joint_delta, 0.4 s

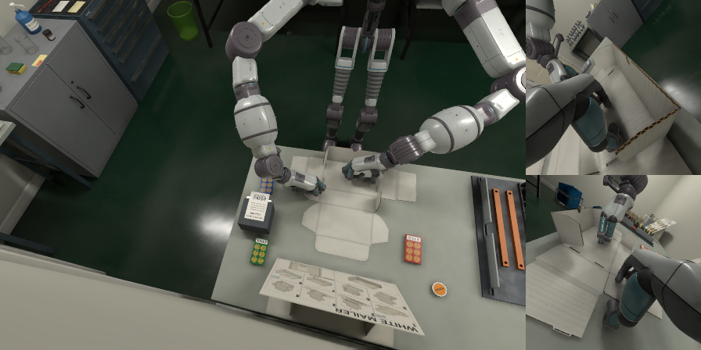R joints 111 33 -126 66 -18 48 83, 794 -156 3, -1 14 -99, 1 99 14, 26, tips 24 26 133, 25 91 135, 9 54 93. L joints 82 40 -78 96 83 -47 -48, 707 39 1, 24 -1 -97, 1 100 -1, 22, tips 23 -29 132, 25 -88 132, 8 -54 91. Torso joints 483. Base. Camera 1284 -102 1094, -43 -21 -88, -24 96 -12

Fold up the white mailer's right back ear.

R499487503499501493508501t500500500i500500500m500500500 L494500496495497504491503t501502502i500498503m500500500 T499 B500500500
